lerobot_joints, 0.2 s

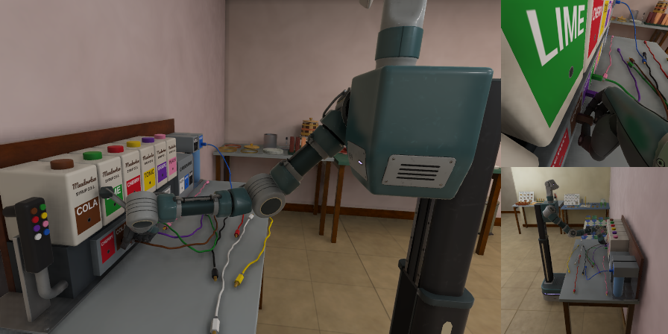R joints 41 -1 -36 58 -25 -90 131, 685 -100 875, 52 -1 -85, -2 -100 0, 2, tips 14 35 105, 18 59 108, 7 45 63, -11 43 56, -22 42 51. Torso joints 781. Base. Camera 260 577 1290, 10 -97 -23, -99 -11 3
{"j1.pos": 40.8, "j2.pos": -0.7, "j3.pos": -36.4, "j4.pos": 58.2, "j5.pos": -24.6, "j6.pos": -90.2, "j7.pos": 131.3, "grip.pos": 2, "thumb_x.pos": 13.9, "thumb_y.pos": 35.3, "thumb_z.pos": 104.6, "index_x.pos": 18.2, "index_y.pos": 59.1, "index_z.pos": 108.1, "middle_x.pos": 6.6, "middle_y.pos": 45.3, "middle_z.pos": 62.7, "ring_x.pos": -10.5, "ring_y.pos": 43.3, "ring_z.pos": 56.1, "little_x.pos": -22.5, "little_y.pos": 42.1, "little_z.pos": 51.0, "t1.pos": 781.3, "forward.pos": 0.0, "left.pos": 0.0, "turn_left.pos": 0.0}

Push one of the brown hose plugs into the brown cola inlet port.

{"j1.pos": 39.9, "j2.pos": -0.1, "j3.pos": -36.4, "j4.pos": 60.5, "j5.pos": -24.7, "j6.pos": -90.5, "j7.pos": 130.5, "grip.pos": 0, "thumb_x.pos": 17.9, "thumb_y.pos": 35.3, "thumb_z.pos": 104.6, "index_x.pos": 19.2, "index_y.pos": 58.1, "index_z.pos": 105.1, "middle_x.pos": 6.6, "middle_y.pos": 43.3, "middle_z.pos": 69.7, "ring_x.pos": -10.5, "ring_y.pos": 42.3, "ring_z.pos": 59.1, "little_x.pos": -21.5, "little_y.pos": 41.1, "little_z.pos": 54.0, "t1.pos": 781.4, "forward.pos": 0.4, "left.pos": 0.1, "turn_left.pos": 0.1}
